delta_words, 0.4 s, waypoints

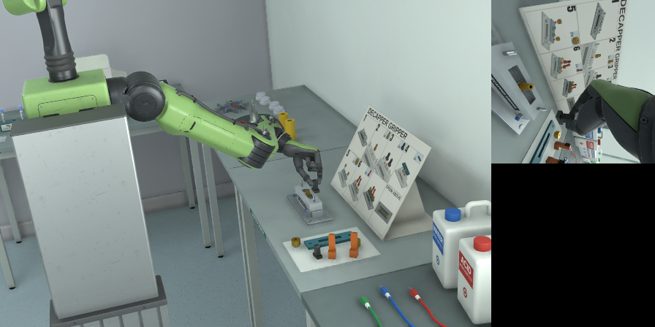R 122 850 1815, 19 67 -71, 97 -3 23, 1, tips 15 36 124, 16 58 125, 7 45 63, -10 42 56. Base. Camera 979, -4 39 92, 100 10 0

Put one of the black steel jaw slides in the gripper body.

R away 1 tipaway 0 close 1t501511496i502489496m500500500r500500501 B589500501
